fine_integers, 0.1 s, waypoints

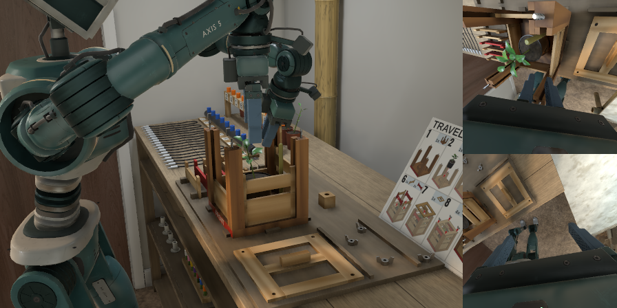R 423 -300 396, -1 0 -100, 0 -100 0, 110. L 475 48 260, -29 29 -91, 8 -94 -33, 22. Base. Camera 375 -1131 638, 1 94 -33, 100 -3 -4
42277,-29973,39560,31394,22,-82,11000,47481,4845,26014,-27882,-1809,3927,2159,0,0,0

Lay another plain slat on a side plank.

42163,-30008,39441,31420,0,2,11000,45674,11897,27014,-28211,1713,3437,2159,-16,49,2
